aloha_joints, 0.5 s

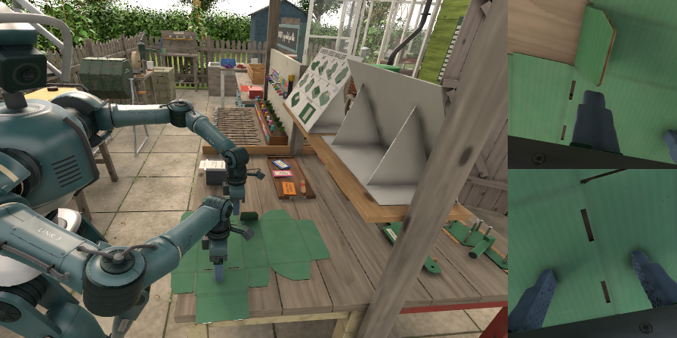R joints 75 27 -91 87 -103 81 -119, 484 -100 15, 0 0 -100, 1 -100 0, 80. L joints 91 18 -105 72 -84 75 -125, 542 85 67, 1 -1 -100, 3 -100 1, 0. Torso joints 422. Base. Camera 498 -664 648, 11 87 -48, 99 -10 5
[1.582, 0.318, -1.839, 1.252, -1.471, 1.313, -2.189, 0.00, 1.302, 0.465, -1.589, 1.514, -1.805, 1.419, -2.080, 0.72, 0.422, 0.000, 0.000, 0.000]

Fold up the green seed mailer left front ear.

[1.605, 0.628, -1.908, 1.757, -1.596, 1.251, -1.981, 0.00, 1.285, 0.456, -1.602, 1.494, -1.819, 1.401, -2.087, 0.73, 0.421, 0.000, 0.000, -0.001]
